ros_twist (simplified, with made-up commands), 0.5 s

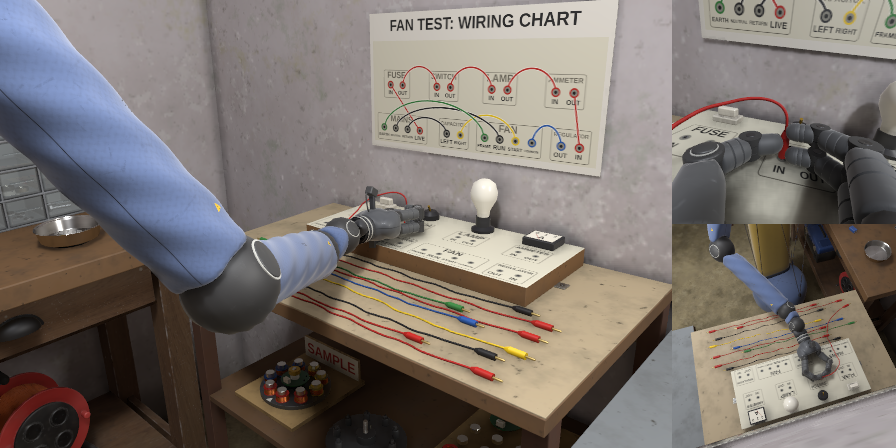R 1057 -228 66, 100 1 -10, 1 -100 7, 2, tips 0 -13 159, 15 12 160, -15 12 161. Base. Camera -96 -907 496, 75 58 -32, 60 -80 -4

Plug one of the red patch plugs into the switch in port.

twist: {linear: {x: 0.002, y: -0.001, z: -0.007}, angular: {x: 0.00, y: 0.00, z: 0.00}}
gripper: {position: 0.000}
thumb: {thumb_x: 0.000, thumb_y: 0.000, thumb_z: 0.000}
index: {index_x: 0.000, index_y: 0.000, index_z: 0.000}
middle: {middle_x: 0.000, middle_y: 0.000, middle_z: 0.000}
cmd_vel: {linear: {x: 0.000, y: 0.000}, angular: {z: 0.000}}
